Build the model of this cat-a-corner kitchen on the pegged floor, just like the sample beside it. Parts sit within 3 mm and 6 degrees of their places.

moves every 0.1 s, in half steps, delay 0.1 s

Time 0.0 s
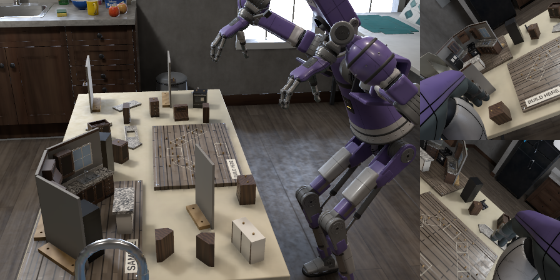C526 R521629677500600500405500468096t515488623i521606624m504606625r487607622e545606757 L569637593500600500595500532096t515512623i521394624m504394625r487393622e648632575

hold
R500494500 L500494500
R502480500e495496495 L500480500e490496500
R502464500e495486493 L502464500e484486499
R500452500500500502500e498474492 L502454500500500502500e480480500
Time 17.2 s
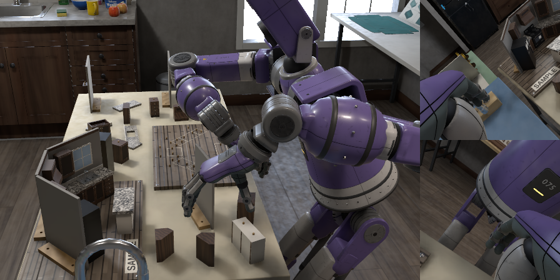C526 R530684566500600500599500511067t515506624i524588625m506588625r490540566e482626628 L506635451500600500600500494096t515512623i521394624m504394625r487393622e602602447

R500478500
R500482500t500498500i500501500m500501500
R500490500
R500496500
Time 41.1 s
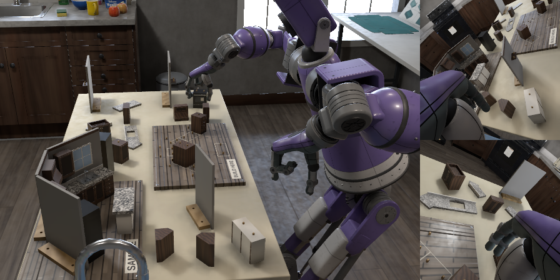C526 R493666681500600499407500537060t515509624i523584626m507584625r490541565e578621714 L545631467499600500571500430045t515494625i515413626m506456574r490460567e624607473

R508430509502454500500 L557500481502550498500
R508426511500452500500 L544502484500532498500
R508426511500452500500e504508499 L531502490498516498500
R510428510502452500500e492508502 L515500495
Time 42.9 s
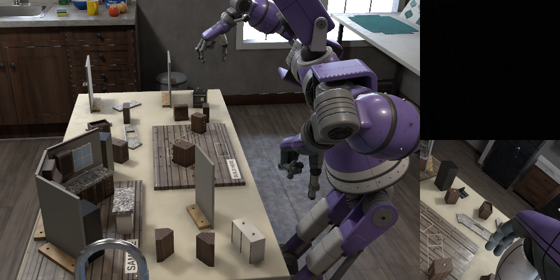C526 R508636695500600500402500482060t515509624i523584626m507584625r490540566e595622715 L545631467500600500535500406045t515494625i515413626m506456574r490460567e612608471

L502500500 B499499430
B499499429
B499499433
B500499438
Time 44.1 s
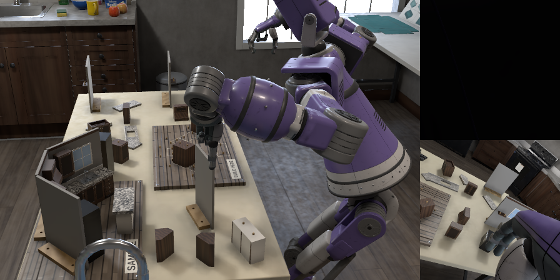C526 R555636721499600500402499520060t515509624i523584626m507584625r490540566e643622706 L503631497500600500497500400045t515494625i515413626m506456574r490460567e566608474

L500514500
L500532500
L500556500
L502580500
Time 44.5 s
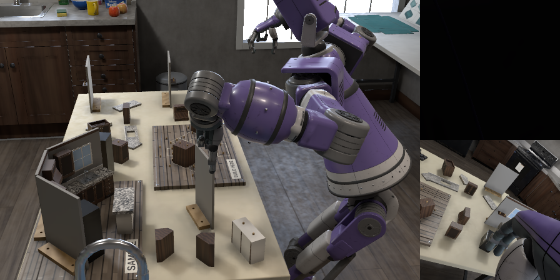C526 R555636721500600500402500520060t515509624i523584626m507584625r490540566e643622706 L503635497500600500497500400045t515494625i515413626m506456574r490460567e567609474

L502602498
L500614498
L500614500
L500614500
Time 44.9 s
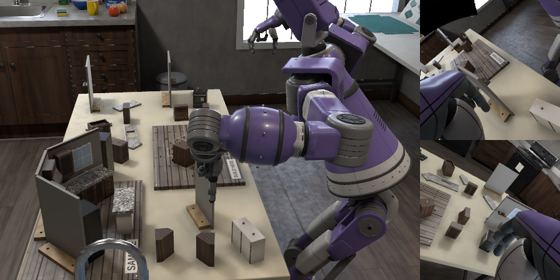C526 R555636721500600500402500520060t515509624i523584626m507584625r490540566e643622706 L503656496500600500497500400045t515494625i515413626m506457574r490460567e570611474

L500602500
L502588500e487518498
L502562500e494514499
L500538500e494508499
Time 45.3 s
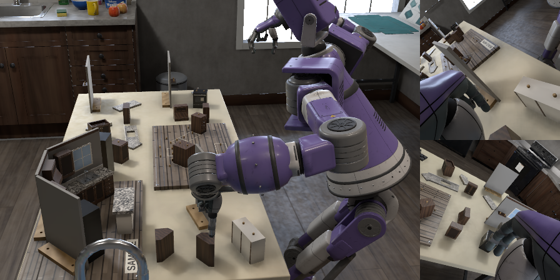C526 R555636721500600500402500520060t515509624i523584626m507584625r490540566e643622706 L503679496500600500497500400045t515494625i515413626m506457574r490460567e569614474

L500516500
L500504500
hold
hold
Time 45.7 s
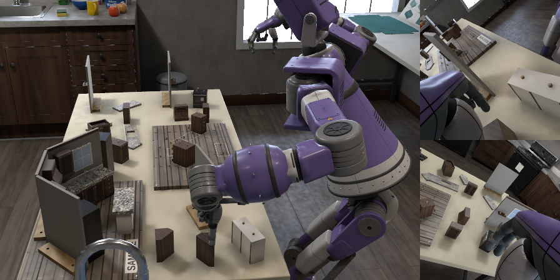C526 R555636721500600500402500520060t515509624i523584626m507584625r490540566e643622706 L503684496500600500497500400045t515494625i515413626m506457574r490460567e568615474

L500506498t500497500i500503500
L500516498
L498526500i500503500
L498530500t500497500i500503500
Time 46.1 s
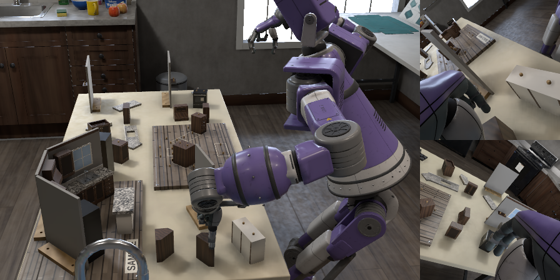C526 R555636721500600500402500520060t515509624i523584626m507584625r490540566e643622706 L503686496500600500497500400041t515492625i515415626m506457574r490460567e568615474

L500526500i500504500
L500520500t500497500
Lt500497500i500504500
L500502500t500497500i500505500
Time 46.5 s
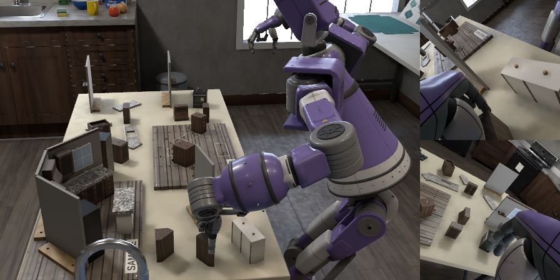C526 R555636721500600500402500520060t515509624i523584626m507584625r490540566e643622706 L503692496500600500497500400037t515489625i515419626m506457574r490460567e566616473

Lt500497500i500505500
Lt500497500i500506500
Lt500496500i500506500
Lt500496500i500506500
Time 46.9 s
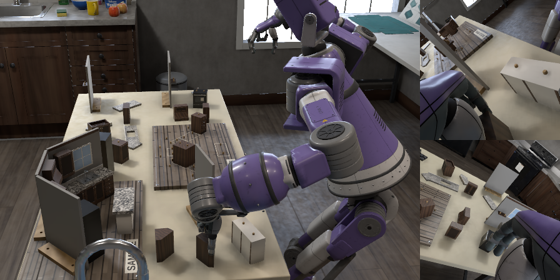C526 R555636721500600500402500520060t515509624i523584626m507584625r490540566e643622706 L503692496500600500497500400030t515486625i515425626m506457574r490460567e566616473

Lt500499499i500503499
Lt500491499i501510498m500500498r500500498
Lt501483497i502518496m500500497r500500497
Lt502477495i503522494m500500497
Lt502477496m500500497r500500497
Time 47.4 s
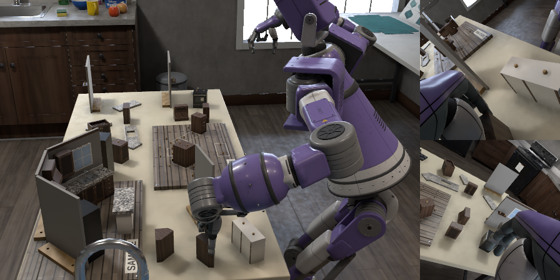C526 R555636721500600500402500520060t515509624i523584626m507584625r490540566e643622706 L503692496500600500497500400028t515485624i515428625m506456573r490460565e566616473

L500494500t502476495i503522494m500500497r500500497
L500484500m500500497
L500474500m500500497r500500497
L500468500500498498500
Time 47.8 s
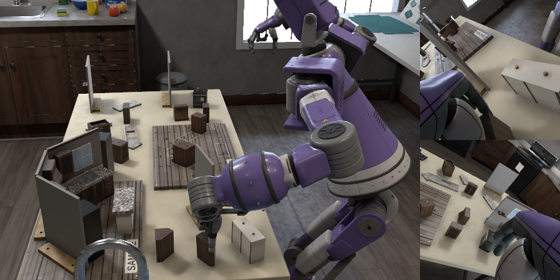C526 R555636721500600500402500520060t515509624i523584626m507584625r490540566e643622706 L503690496500600500497500400027t515484624i515428625m506456569r490460561e566616473

L500472500m500500497r500499497
L500482500500500500500
Lm500500497r500499498
hold
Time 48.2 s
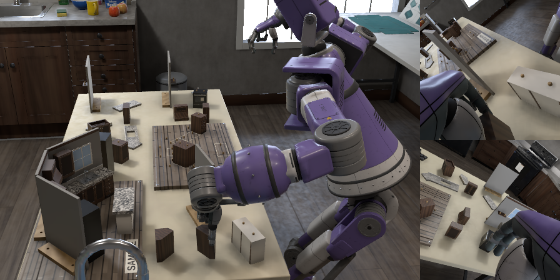C526 R555636721500600500402500520060t515509624i523584626m507584625r490540566e643622706 L503685496500600500498500400027t515484624i515428625m506456566r490459558e568615474

Lt502477496m500499498r500499498
hold
L500498500m500499499r500502501
Lt501477495r500502501
Lr500502501
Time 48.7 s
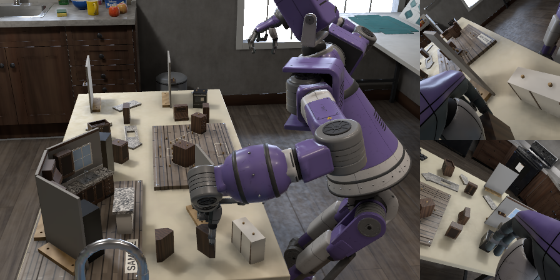C526 R555636721500600500402500520060t515509624i523584626m507584625r490540566e643622706 L503684496500600500498500400028t515484624i515428625m506455563r490459557e568615474

Lr500502501
hold
Lr500502501
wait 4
L498484502
L499464504500498500500
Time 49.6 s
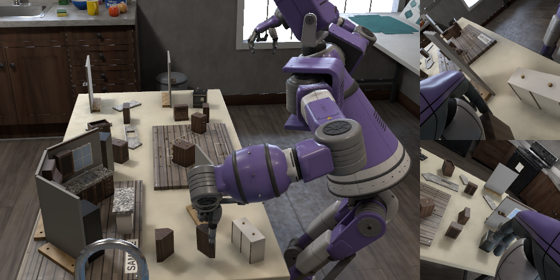C526 R555636721500600500402500520060t515509624i523584626m507584625r490540566e643622706 L503684496500600500498500400028t515484624i515428625m506455563r490462559e568615474

L498438513500492500500
L493418528500484500500e521494502
L487414551500474500500
L481424573500464500500
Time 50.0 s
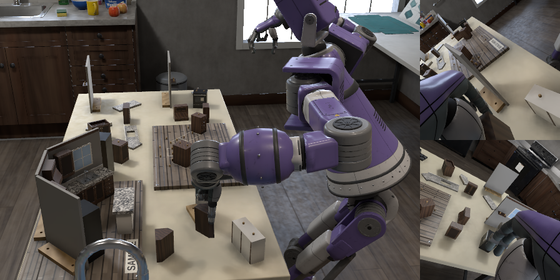C526 R555636721500600500402500520060t515509624i523584626m507584625r490540566e643622706 L502669501500600499507499400028t515484624i515428625m506455563r490462559e571613474

L478444588500460500500
L477464594502462502500
L475478594502464502500
L476490586500466502500
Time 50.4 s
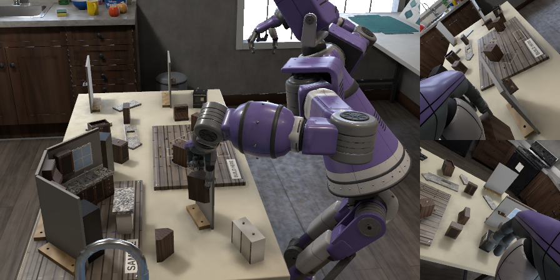C526 R555636721500600500402500520060t515509624i523584626m507584625r490540566e643622706 L497658520500600499535499406028t515484624i515428625m506455563r490462559e573609474

L475496580500470502500
L472498575502472502500e455496498
L466500568502474502500
L461500564500474502500
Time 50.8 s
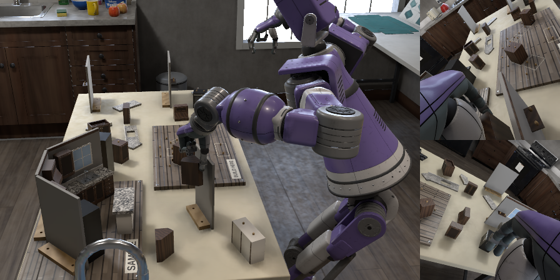C526 R555636721500600500402500520060t515509624i523584626m507584625r490540566e643622706 L491657537499600499555499416028t515484624i515428625m506455563r490462559e565606474

L459502561500474500500
L457502561500476500500
L455500564500476500500
L456498569500474502500
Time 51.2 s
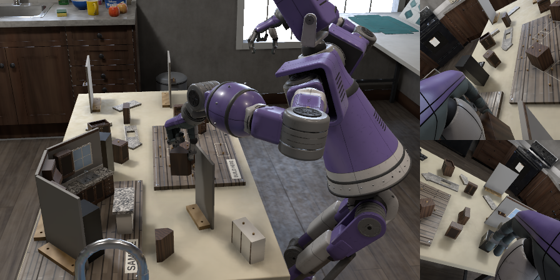C526 R555636721500600500402500520060t515509624i523584626m507584625r490540566e643622706 L482657551500600498569499428028t515484624i515428625m506455563r490462559e548608475

L460500579500472502500
L466500588500470502500
L478500598500468502500
L491500603500464500500e378546595
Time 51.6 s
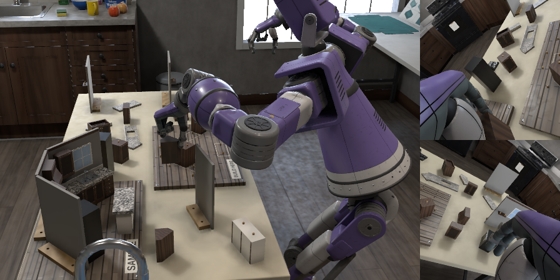C526 R555636721500600500402500520060t515509624i523584626m507584625r490540566e643622706 L474657569499600498583499444028t515484624i515428625m506455563r490462559e525617484

L506498607498460500500e379538615
L517498611498458502500e388532637
L515500619498454502500e399526662
L505504621498452500500e419494670
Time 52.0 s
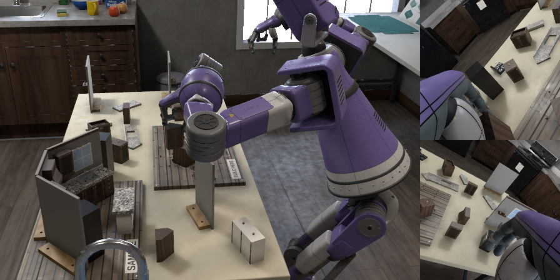C526 R555636721500600500402500520060t515509624i523584626m507584625r490540566e643623706 L476657593500600497596500472028t515484624i515428625m506455563r490462559e499626509

L491510624498454500500e441460662
L480516618498458500500e465442647
L478528606500466500500e484446627
L480544587500476500500e497460600
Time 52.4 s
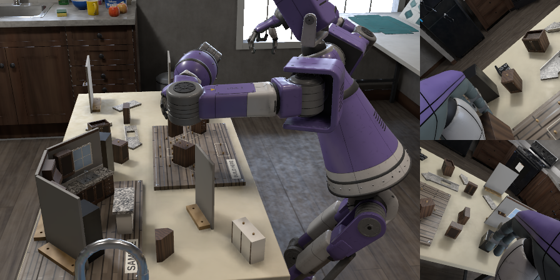C526 R555636721500600500402500520060t515509624i523584626m507584625r490540566e643622706 L473660619501600496600499506028t515484624i515428625m506455563r490462559e486620545

L488556555502488500500e502482563
L495568525502496500500e503512526
L497576507e502534508
L500576500e500540502
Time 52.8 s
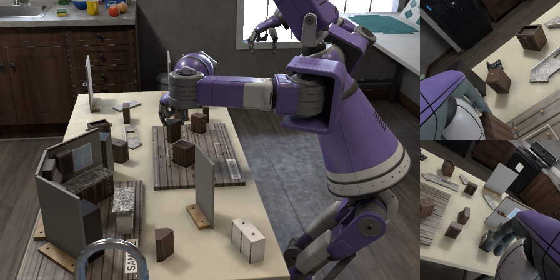C526 R555635721499600500402499520060t515509624i523584626m507584625r490540566e643622706 L471673630501600496599500514028t515484624i515428625m506455563r490462559e486616560

L502562498e500534500
L500536500
L500516500
hold
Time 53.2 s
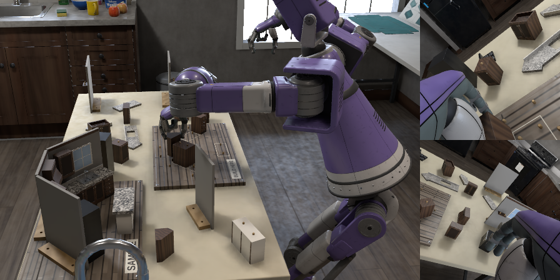C526 R555636721499600500402499520060t515509624i523584626m507584625r490540566e643623706 L471684629501600496599500514028t515484624i515428625m506455563r490462559e486623561

L500500500
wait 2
L501500496
L503502493
L503504493
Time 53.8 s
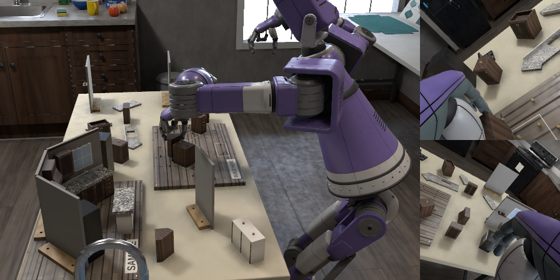C526 R555636721500600500402500520060t515509624i523584626m507584625r490540566e643623706 L471685629501600496599500514028t515484624i515428625m506455563r490462559e486623560

L503504493
L503506495
L502508498498498500500
L500510500
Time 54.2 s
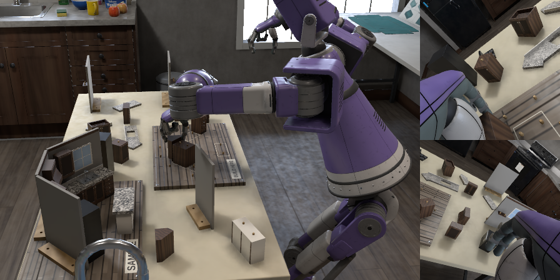C526 R555636721500600500402500520060t515509624i523584626m507584625r490540566e643623706 L472686628501600496599500514028t515484624i515428625m506455563r490462559e486624559

L500510500500500500500
L500510500
L500508500
hold
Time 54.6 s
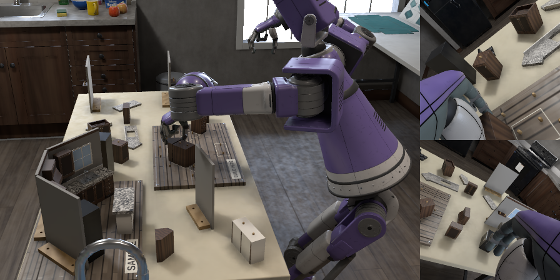C526 R555636721500600500402500520060t515509624i523584626m507584625r490540566e643623706 L472688628501600496599500515028t515484624i515428625m506455563r490462559e486625560

hold
Rt500495500i500505500m500505500 Lt500488498i501511498
Lt500501500i500501500
Li500499500
R498500500 L500500500t500501500i500499500
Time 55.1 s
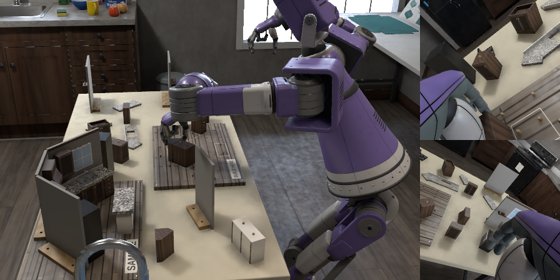C526 R555636721500600500402500520067t515506625i523588626m507588625r490540566e643623706 L472688628501600496599500515029t515485624i515427625m506455563r490462559e486625560

R487498507500502500500 L500492500t500501500i500498500
R472500513500506500500 L500482500t500502500i500498500
R453518521500520500500 L498472500t500508500i500489500m500501504r500499503
R438536528500534500500 L499468496t500506500i500490500m500502507r500499504
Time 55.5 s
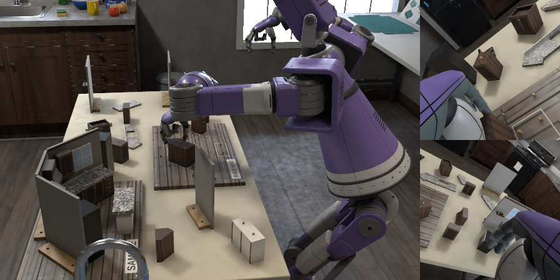C526 R552635723500600500403500522070t515504625i523589626m507589625r490540566e641621708 L472687628501600496599500514032t515487624i515425626m506455563r490462559e486625560

R431546534500546500500 L501466482500502500500t500503500i500493500m500502508r500498506
R429552534500552500500 L501462463500504500500t500499500m500500506e496472458
R427554532502554502500 L503456432500510500500m500499504r500499503e499464423
R425556533502556502500 L504448406500516500500m500499503e507464389
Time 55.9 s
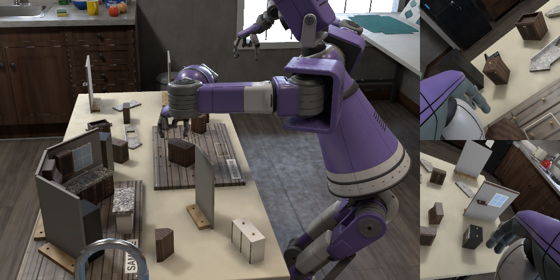C526 R538645730500600499415501552070t515504625i523589626m507589625r490540566e631617713 L472679624501600496599500513041t515492624i515416626m506457571r490460564e485620555

R423558533502558500500 L504444391502522500500e521466364
R420562538502562500500 L506446383502526500500r500500501e539472352
R414566541502566502500 L506446381502526500500e559476350
R414568541502566502500 L504448383500526498500
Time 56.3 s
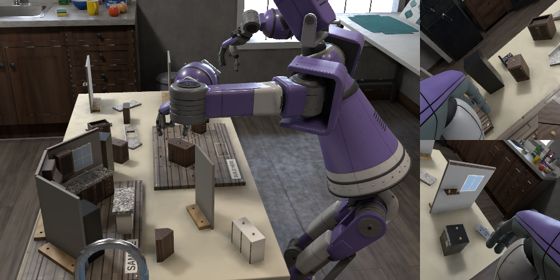C526 R521658738501600500445501583070t515504625i523589626m507589625r490540566e610614719 L473667601499600497600501497040t515491624i515416626m506456574r490460566e490613526

R416568540500566500500e362508490 L502448384500526498500
R420568538500564500500e361512476 L500448384502524498500
R427564534502552500500 L503448385502524498500
R438558528504538499500 L506450391500524500500
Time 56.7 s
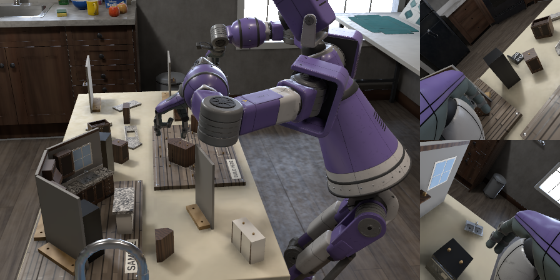C526 R502673747500600499491501600070t515504625i523589626m507589625r490540566e580616717 L473655575500600498597500478040t515491624i515416626m506456574r490460566e510612495

R461550518502520502500 L506454395500522500500
R481538510502508502500 L507454397500522498500
R497518505 L509456398500522498500
L507458397500522500500
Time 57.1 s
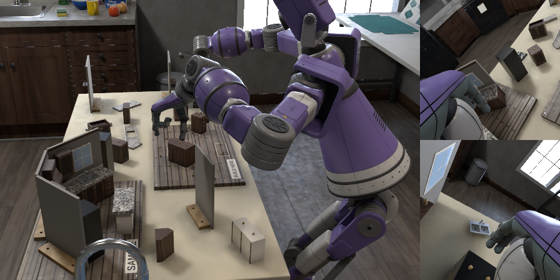C526 R493683751500600500509500600070t515504625i523589626m507589625r490540566e564621711 L474645552500600499592500461040t515491624i515416626m506456574r490460566e534616479

L505462399500520500500e560524482
L503468410500514498500e540524494
L503482432500508498500
L502494459
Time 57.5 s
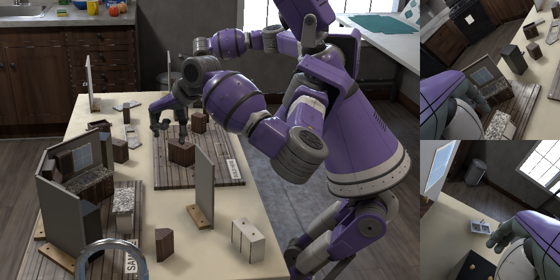C526 R493684751500600500509500600070t515504625i523589626m507589625r490540566e564622711 L476636530500600500586500449040t515491624i515416626m506456574r490460566e548621475

L501500482498502500500
L499500494
R500500500
hold
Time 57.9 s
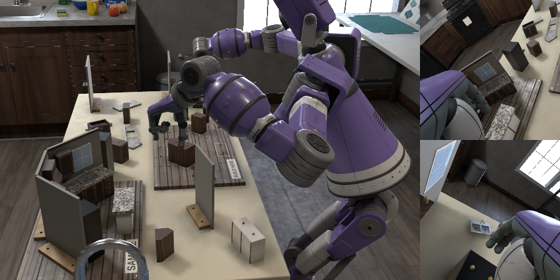C526 R493684751500600500509500600070t515504625i523589626m507589625r490540566e564621711 L476636524500600500585500447040t515491624i515416626m506456574r490460566e550622475

R500502500t500503500i500498500m500497500
R500508500t500505500i500496500m500495500
R500516500i500496500
R500526500t500504500i500496500m500495500
R500532500t500504500i500495500m500495500
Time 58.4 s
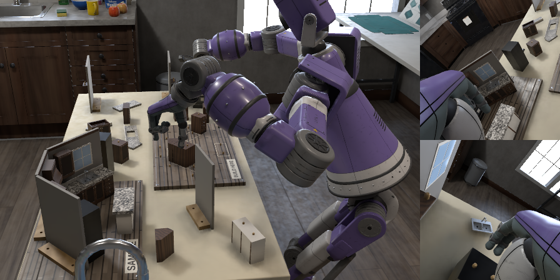C526 R493686751500600500509500600061t515508625i523585626m507584625r490540566e564622711 L476636525500600500585500447040t515491624i515416626m506456574r490460566e550622475

R500530500t500504500m500495500
R500520500t500504500i500495500m500495500
R500510500t500504500i500495500m500495500
Rt500504500i500495500m500495500
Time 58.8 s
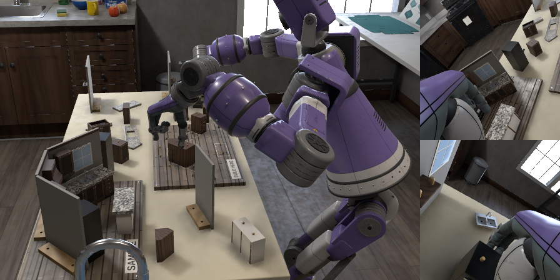C526 R493692751500600500509500600051t515513625i523580626m507578625r490540566e563625710 L476636525500600500585500447040t515491624i515416626m506456574r490460566e550622475

Rt500504500i500495500m500495500
Rt500499500i500495500m500501500
Rt500505499i500498499m500498499
Rt500514498i500495499m500494498r500500498
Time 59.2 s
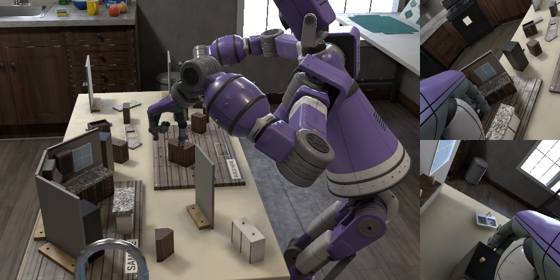C526 R493692751500600500509500600048t515513625i523575626m507576626r490540566e563625710 L476636525500600500585500447040t515491624i515416626m506456574r490460566e550622475

Rt501523496i499492498m499490497r500500497
R500500500t502522496i499490498m499490497
Rt502522496i499489498m499488497r500500497
Rr500500497
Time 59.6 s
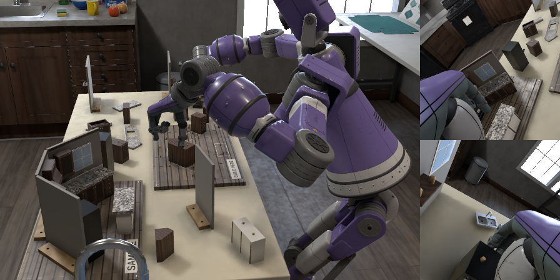C526 R493692751500600500509500600045t515516624i523576625m506576625r490540563e563625710 L476636525500600500585500447040t515491624i515416626m506456574r490460566e550622475

hold
R500494500r500501497
R500484500
R500474500
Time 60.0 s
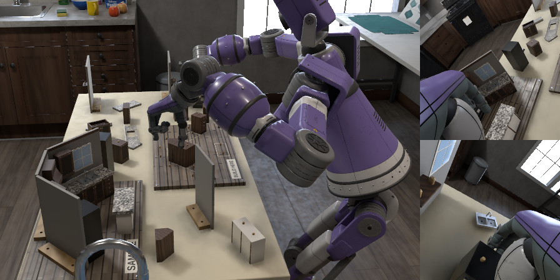C526 R493691751500600500509500600045t515515624i523575625m506575625r490541559e563625710 L476636525500600500585500447040t515491624i515416626m506456574r490460566e550622475

R500468500r500501497e503478504
R500472500
R500478502
R500490500
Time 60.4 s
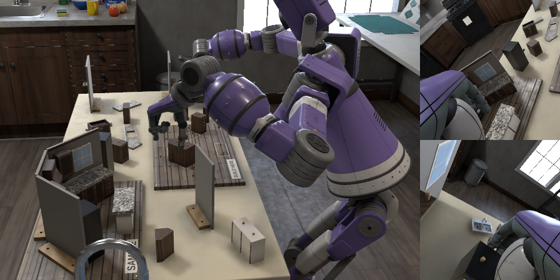C526 R493685751500600500509500600045t515515624i523575625m506575625r490542556e564622711 L476636525500600500585500447040t515491624i515416626m506456574r490460566e550622475

R500496500
hold
hold
R500484498500498500500
R499466494500496500500
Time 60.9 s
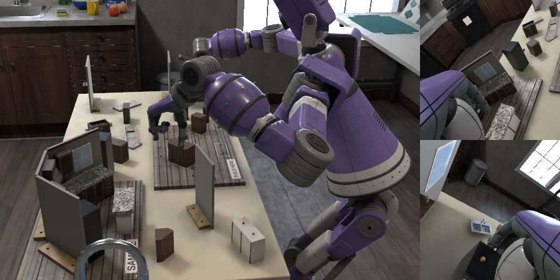C526 R493684751500600500509500600045t515515624i523575625m506575625r490542556e564621711 L476636525500600500585500447040t515491624i515416626m506456574r490460566e550622475

R497446476500488500500
R491430453500476500500
R487434423500460498500
R482450397500448498500e527476511
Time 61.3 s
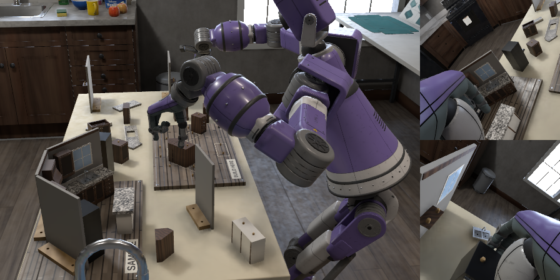C526 R492672744500600500495500600045t515515624i523575625m506575625r490542556e568617713 L476636525500600500585500447040t515491624i515416626m506456574r490460566e550622475

R480470384500442500500e522480508
R479484380498440500500e511488504
R478494374498440498500e504494501
R479498378498442498500e493496497
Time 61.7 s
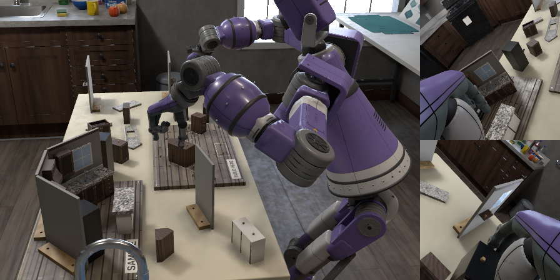C526 R487666718500600501453499588045t515515624i523575625m506575625r490542556e573612715 L476636525500600500585500447040t515491624i515416626m506456574r490460566e550622475

R476498374498440500500e487496494
R476500376498440500500t500523495m500489497r500501500e480498492
R478502376498440498500e471500487
R479500378498442498500e466498484
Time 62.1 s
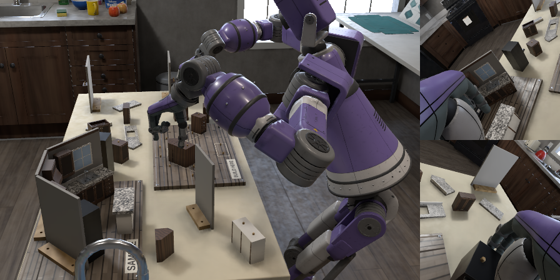C526 R482666691500600501419500558045t515516624i523575625m506575625r490543556e569612713 L476636525500600500585500447040t515491624i515416626m506456574r490460566e550622475

R476500376498440500500e459498479
R476502374498440500500
R478502376500440500500
R479502380500444500500
